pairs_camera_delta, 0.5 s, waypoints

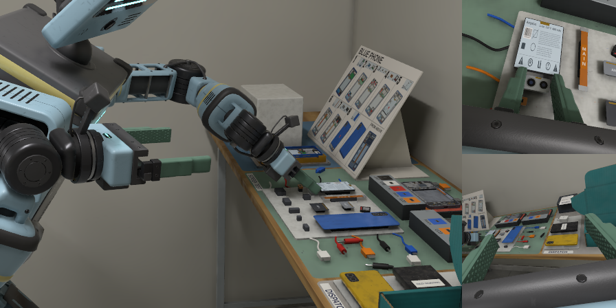R -68 -7 1038, 86 -6 50, 49 33 -81, 110. L 185 72 1755, 74 60 32, 18 28 -94, 31. Base. Camera 585, 1 -96 -28

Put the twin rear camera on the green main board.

L: position x=+0 y=-20 z=-8 rotation rx=+0.0 ry=+12.0 rz=+4.4 grip=-6 | base forward=+0 left=+0 turn_left=+0.0
